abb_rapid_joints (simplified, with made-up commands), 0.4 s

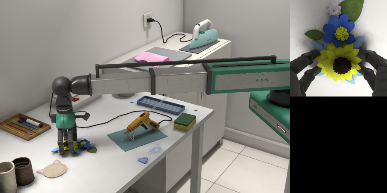R joints 9 182 198 0 -90 -86, 900 -128 755, 0 0 -100, 21 98 0, 72, tips 18 -46 147, 18 42 147, -18 44 147, -18 -43 147. Torso joints 671. Camera 931 1190 1555, -22 -88 -42, -97 26 -2
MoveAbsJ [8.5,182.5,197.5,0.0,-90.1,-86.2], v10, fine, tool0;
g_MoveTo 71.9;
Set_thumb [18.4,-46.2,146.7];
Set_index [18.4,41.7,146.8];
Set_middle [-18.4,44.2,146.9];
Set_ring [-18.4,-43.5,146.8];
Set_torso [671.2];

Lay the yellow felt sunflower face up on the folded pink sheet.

g_MoveTo 73.3;
Set_thumb [18.4,-49.2,146.8];
Set_index [18.4,40.7,146.8];
Set_middle [-18.4,40.7,146.9];
Set_ring [-18.4,-40.5,146.9];
